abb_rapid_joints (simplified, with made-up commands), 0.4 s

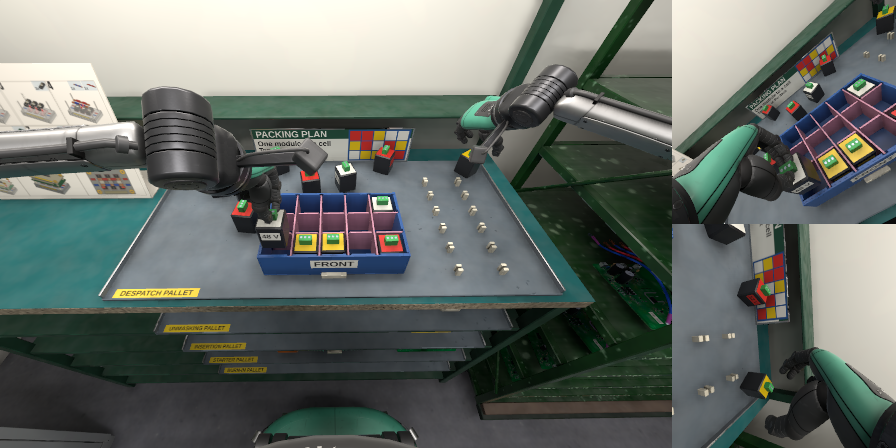R joints 89 60 -85 94 46 -55 2, 644 -340 147, 32 -54 -78, 85 52 -1, 62, tips 15 8 124, 24 85 125, 6 85 125, -10 40 66, -22 39 59. L joints 103 54 -93 135 57 -84 83, 421 106 158, 3 1 -100, -100 1 -2, 9, tips 15 -36 124, 24 -60 125, 7 -60 125, -10 -43 56, -22 -42 51. Torso joints 270. Base. Head -1 43. Camera 125 -1 461, 66 -1 -75, -1 -100 0
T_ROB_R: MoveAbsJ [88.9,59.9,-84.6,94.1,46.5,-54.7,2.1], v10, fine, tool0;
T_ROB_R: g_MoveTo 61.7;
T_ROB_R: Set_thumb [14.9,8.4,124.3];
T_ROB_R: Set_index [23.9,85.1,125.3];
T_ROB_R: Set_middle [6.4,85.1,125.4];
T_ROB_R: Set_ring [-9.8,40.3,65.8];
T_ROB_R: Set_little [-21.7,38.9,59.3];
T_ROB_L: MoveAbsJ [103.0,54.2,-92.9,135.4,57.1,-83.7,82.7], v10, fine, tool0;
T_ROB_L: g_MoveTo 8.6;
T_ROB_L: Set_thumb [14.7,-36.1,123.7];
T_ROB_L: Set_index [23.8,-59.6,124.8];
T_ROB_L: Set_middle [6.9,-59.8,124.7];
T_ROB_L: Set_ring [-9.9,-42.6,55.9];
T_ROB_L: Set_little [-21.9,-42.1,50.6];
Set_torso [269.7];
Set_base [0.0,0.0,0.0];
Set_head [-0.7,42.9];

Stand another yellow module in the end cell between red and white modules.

T_ROB_R: MoveAbsJ [86.3,56.7,-88.3,81.6,44.2,-40.6,-6.0], v200, fine, tool0;
T_ROB_R: g_MoveTo 61.9;
T_ROB_R: Set_thumb [14.9,8.5,124.3];
T_ROB_R: Set_index [23.8,84.9,125.2];
T_ROB_R: Set_middle [6.3,85.3,125.5];
T_ROB_R: Set_ring [-9.8,40.2,65.3];
T_ROB_R: Set_little [-21.5,38.9,59.3];
T_ROB_L: MoveAbsJ [102.5,54.4,-93.2,135.6,56.4,-83.3,82.8], v10, fine, tool0;
T_ROB_L: g_MoveTo 0.0;
T_ROB_L: Set_thumb [16.8,-56.1,115.7];
T_ROB_L: Set_index [21.9,-48.9,121.0];
T_ROB_L: Set_middle [6.1,-50.2,120.5];
T_ROB_L: Set_ring [-10.0,-42.8,55.8];
T_ROB_L: Set_little [-21.2,-41.3,50.9];
